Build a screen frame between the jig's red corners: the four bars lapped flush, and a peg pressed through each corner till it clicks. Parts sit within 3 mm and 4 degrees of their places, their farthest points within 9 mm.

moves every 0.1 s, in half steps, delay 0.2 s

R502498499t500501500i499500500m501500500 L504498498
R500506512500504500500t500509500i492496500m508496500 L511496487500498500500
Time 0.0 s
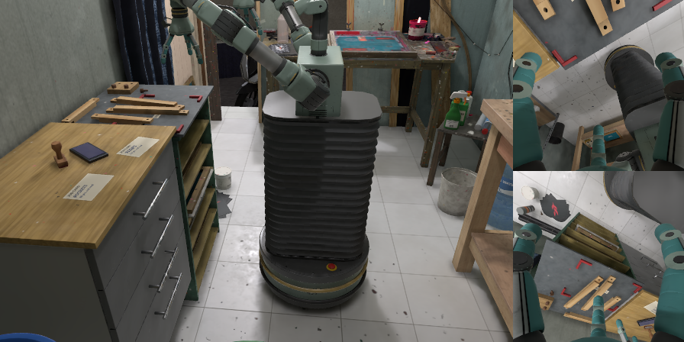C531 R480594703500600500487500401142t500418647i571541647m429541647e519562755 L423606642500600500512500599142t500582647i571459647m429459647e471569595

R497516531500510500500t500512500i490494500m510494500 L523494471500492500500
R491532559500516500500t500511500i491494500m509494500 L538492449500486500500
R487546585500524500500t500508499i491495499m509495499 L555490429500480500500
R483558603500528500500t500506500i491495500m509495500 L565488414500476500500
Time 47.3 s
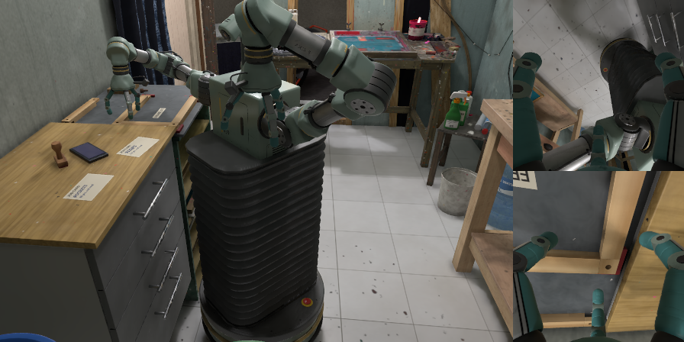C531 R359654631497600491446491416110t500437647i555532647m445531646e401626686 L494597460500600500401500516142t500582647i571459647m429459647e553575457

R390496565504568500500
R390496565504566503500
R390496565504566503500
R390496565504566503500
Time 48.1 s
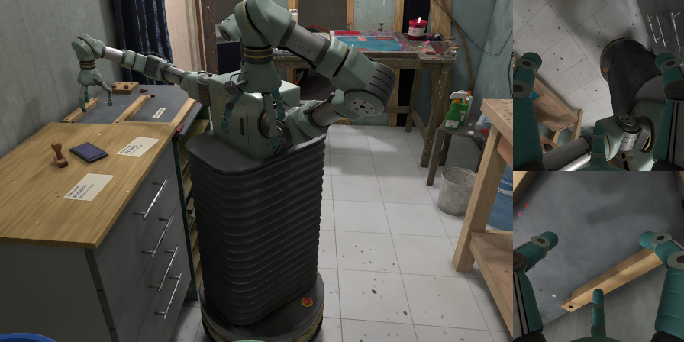C531 R319654653494600498402493482110t500437647i555532647m445531646e386624674 L494597460500600500401500516142t500582647i571459647m429459647e553575457

R436492537503540505500
R464492522503524505500
R485494510
hold
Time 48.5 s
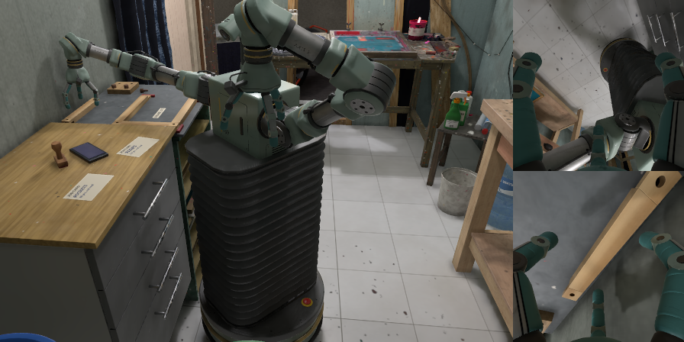C531 R305655662493600500401493512110t500437647i555532647m445531646e377619662 L493597460500600500401500516142t500582647i571459647m429459647e553575457

hold
hold
hold
hold
hold
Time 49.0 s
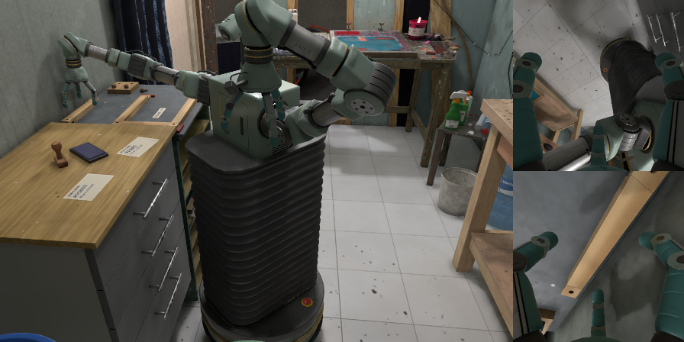C531 R304654663491600501401491514110t500437647i555532647m445531646e375618660 L494597460500600500401500516142t500582647i571459647m429459647e553575457

R504494498
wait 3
R504516498
R504536500
R504550500
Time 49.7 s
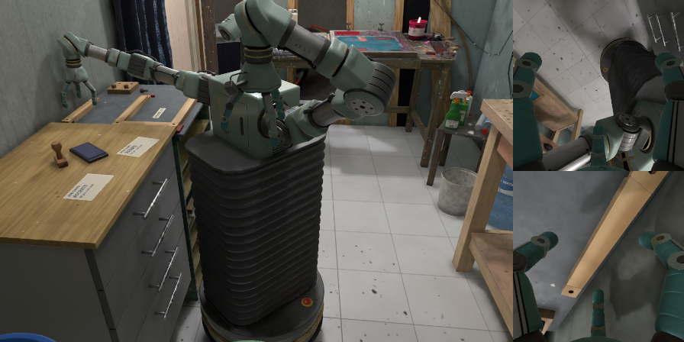C531 R304654662491600501401491514110t500437647i555532647m445531646e375618660 L493597460500600500401500516142t500582647i571459647m429459647e553575457

R504548503
R504532500
hold
hold
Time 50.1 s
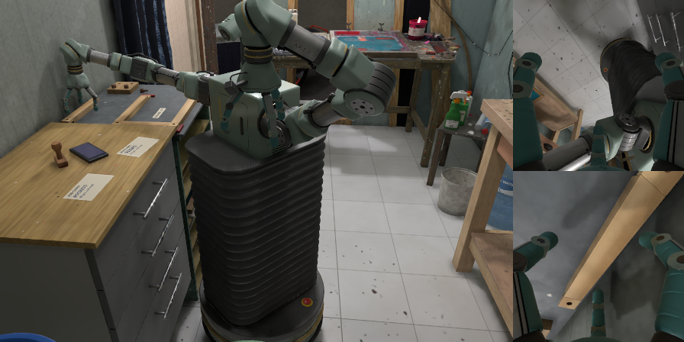C531 R304662662492600502401491514110t500437647i555532647m445531646e377622662 L493597460500600500401500516142t500582647i571459647m429459647e553575457

Rt500503500i497498500m505498500
Rt500510500i490494500m511494500
Rt500510500i490494500m511494500
Rt500508500i490494500m511494500
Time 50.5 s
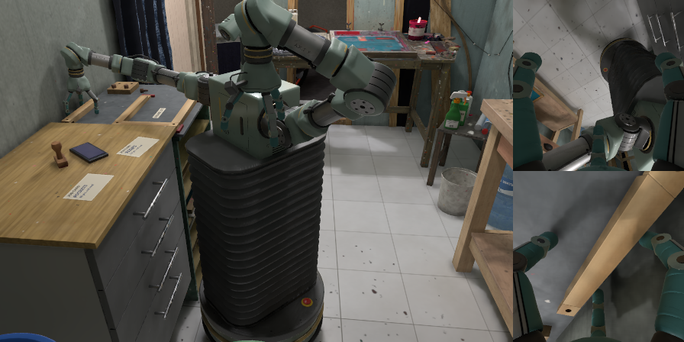C531 R304664662491600501401491514109t500437647i554531647m446531646e377623663 L494597460500600500401500516142t500582647i571459647m429459647e553575457

Rt500505500i490494500m511494500
Rt500504500i490494500m511494500
Rt500506500i490494500m510494500
Rt500509500i489494500m510494500
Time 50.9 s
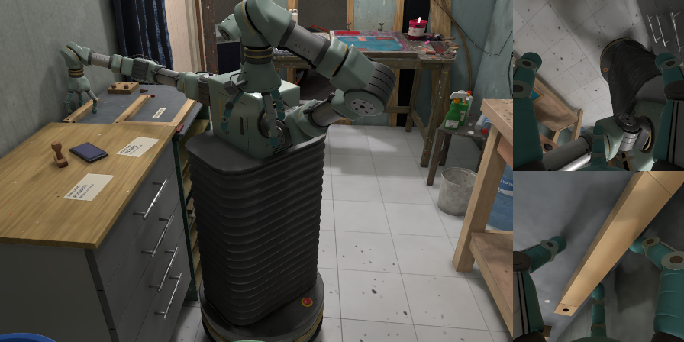C531 R304664662491600501401491514082t500448647i542524647m459524646e377623663 L493597460500600500401500516142t500582647i571459647m429459647e553575457

Rt500512500i489494500m510494500
Rt500512500i489494500m509495500
Rt500512500i495497500m504498500
Rt500509500m501499500
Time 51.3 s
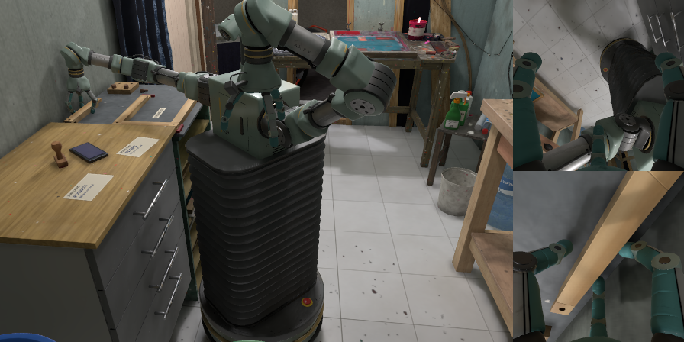C531 R304664662491600501401491514057t500458647i530517647m471517646e377623663 L493597460500600500401500516142t500582647i571459647m429459647e553575457

Rt500503499i495497498m505497499
Rt500505498i490494497m509494497
Rt500506497i490493496m510493496
Rt500509497i492494497m508494497
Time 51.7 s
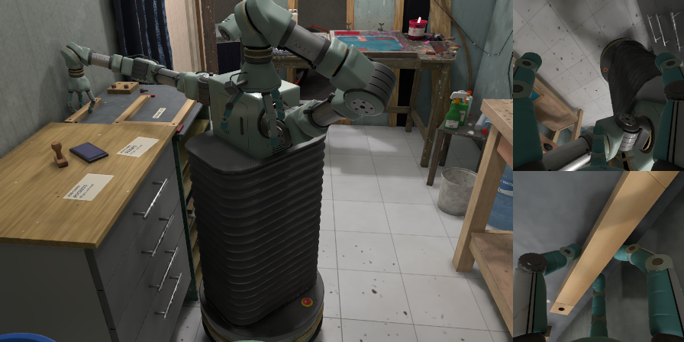C531 R304664662491600501401491514044t500468647i524515647m476515646e377623663 L493597460500600500401500516142t500582647i571459647m429459647e553575457

Ri496495498m504495498
Ri495495498m505495498
hold
hold
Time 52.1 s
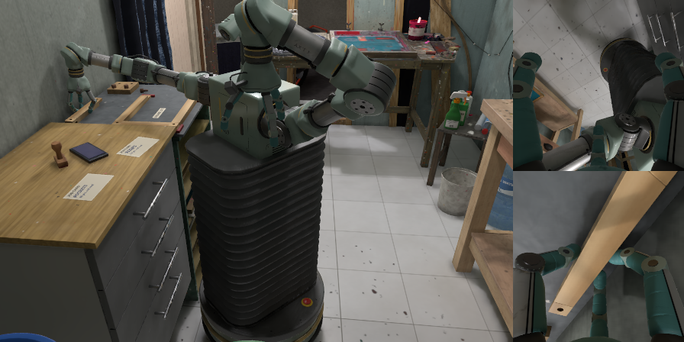C531 R304664662491600501401491514034t500467646i517512645m483512644e377623663 L493597460500600500401500516142t500582647i571459647m429459647e553575457

R509478504499496498500
R520458507499490498500
R549446519501476497500
R579450532503460496500
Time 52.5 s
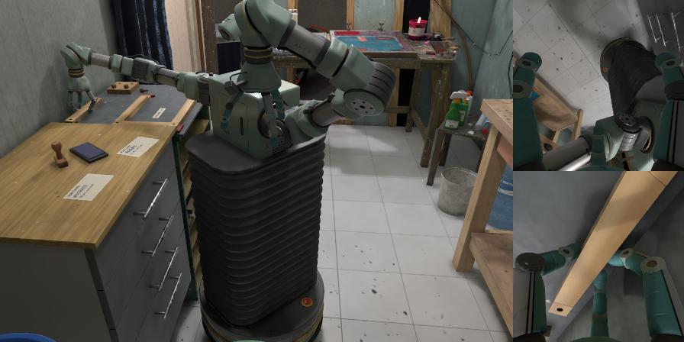C531 R304663662492600501401492514032t500467646i516512644m485512644e377623663 L493597460500600500401500516142t500582647i571459647m429459647e553575457

R604464541503448494500
R611480544501444493500
R593492536501452493500
R569496526502464495500
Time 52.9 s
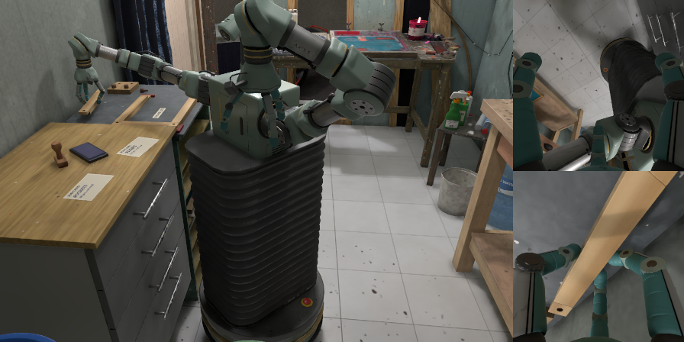C531 R315655667494600501400494493032t500467646i515512644m485512644e385622672 L493597460500600500401500516142t500582647i571459647m429459647e553575457

R551496518501474497500
R544496514501478497500e535498526 Le498500501
R544496517501478497500
R555496522501472497500
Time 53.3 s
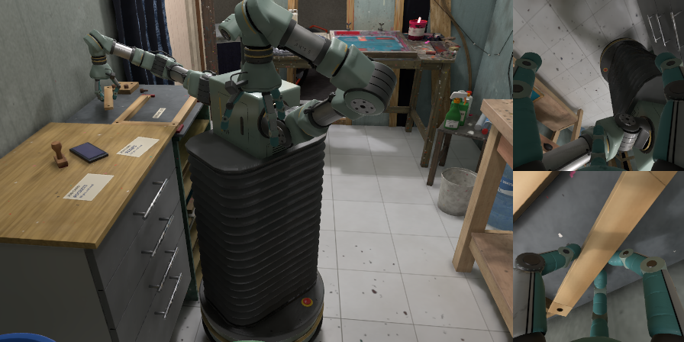C531 R329655673496600500405497469032t500467646i515512644m485512644e394625681 L494597460500600500401500516142t500582647i571459647m429459647e553575457

R579496532501460497500e574484544
R602496540503448496500e598472554
R616496546504442495500e614458554
R621494546503438496500e629452548
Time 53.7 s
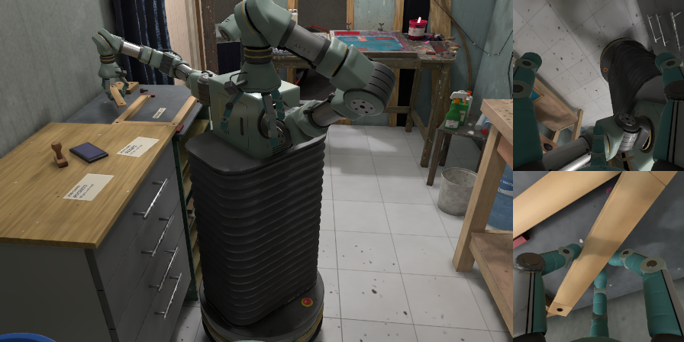C531 R338655677498600500412498453032t500467646i515512644m485512644e403624687 L493597460500600500401500516142t500582647i571459647m429459647e553575457

R621494546503438496500e633450539
R621494546504438498500
R619496547505438497500
R619498547506440499500
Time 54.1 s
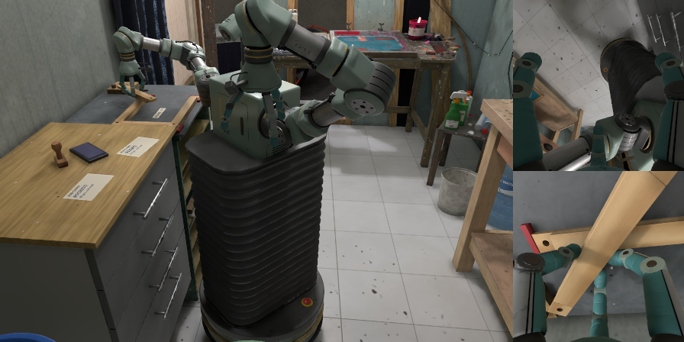C531 R358655685499600502434501424032t500467646i515512644m485512644e425617696 L494597460500600500401500516142t500582647i571459647m429459647e553575457

R616500546508442498500
R607504542507446496500e608500502
R584510534505456497500
R557512521504470498500
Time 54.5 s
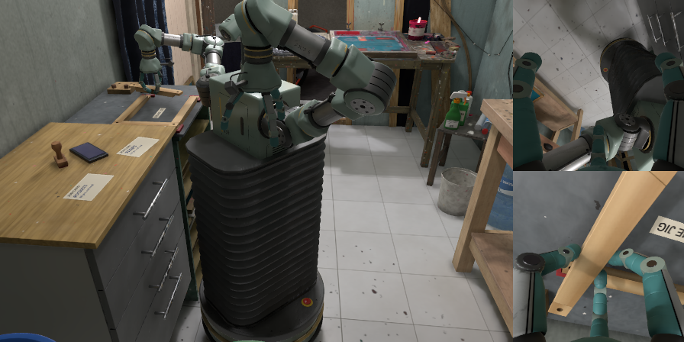C531 R379655694498600506466505406032t500467646i515512644m485512644e447612699 L494597460500600500401500516142t500582647i571459647m429459647e553575457

R529508511
R512504505
hold
hold
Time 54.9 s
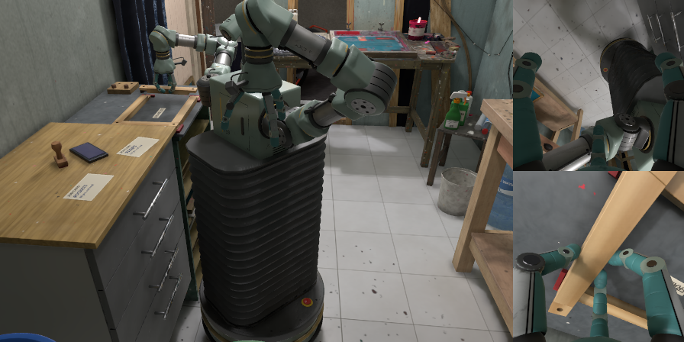C531 R390657698498600508487508401032t500467646i515512644m485512644e460613699 L494597460500600500401500516142t500582647i571459647m429459647e553575457

R502496499500500500500
R502500499
R502510499
R500518500503500501500
R500520500
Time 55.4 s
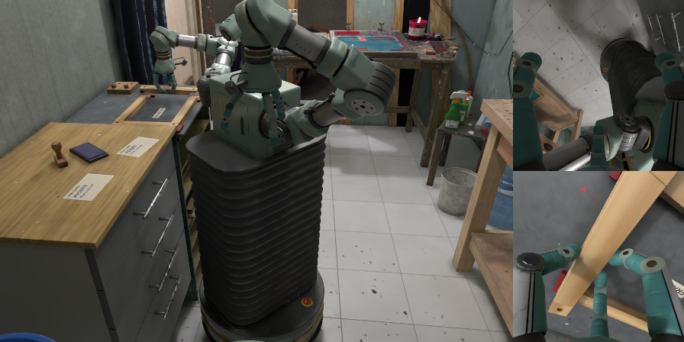C531 R391657699498600508487508401032t500467646i515512644m485512644e460613699 L494597460500600500401500516142t500582647i571459647m429459647e553575457

R503514501
R507508501
R511504499499500498500
R508504498500500496500
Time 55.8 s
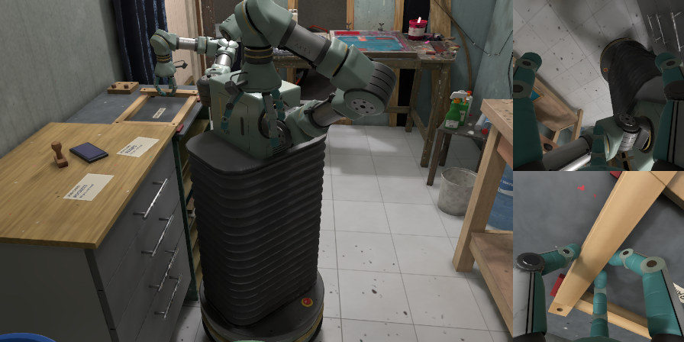C531 R390661699498600509487509401032t500467646i515512644m485512644e460615700 L494597460500600500401500516142t500582647i571459647m429459647e553575457

R504504498499500494500
R500502496
R499502494496500497500
R499504498489500501500
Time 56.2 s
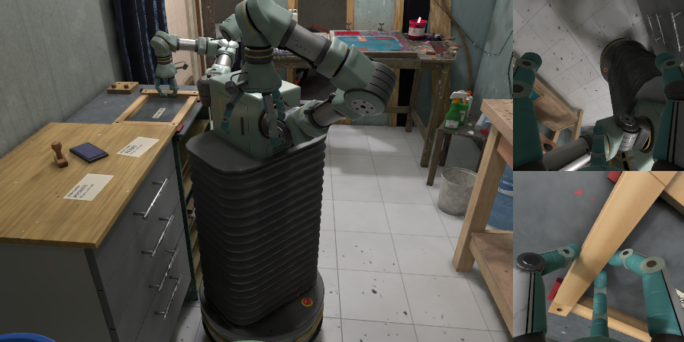C531 R391662698500600509488509401032t500467646i515512644m485512644e460615699 L494597460500600500401500516142t500582647i571459647m429459647e553575457

R499506503483500502500
R500510504483500502500
R500510504488500502500
hold
